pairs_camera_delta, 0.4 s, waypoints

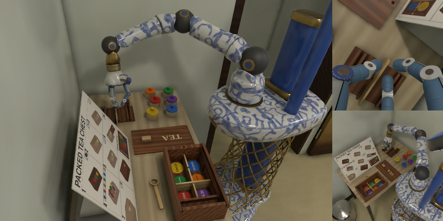R -211 -29 1079, 5 93 35, -95 15 -27, 20, tips 0 -18 147, 15 9 147, -15 9 146. Base. Camera 759, 5 -79 -60

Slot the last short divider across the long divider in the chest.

position x=-23 y=+19 z=+39 rotation rx=+0.0 ry=+3.8 rz=+3.7 grip=-1 thumb thumb_x=+0 thumb_y=+0 thumb_z=+0 index index_x=-1 index_y=+0 index_z=-1 middle middle_x=+0 middle_y=+0 middle_z=+0 | base forward=+0 left=+0 turn_left=+0.0
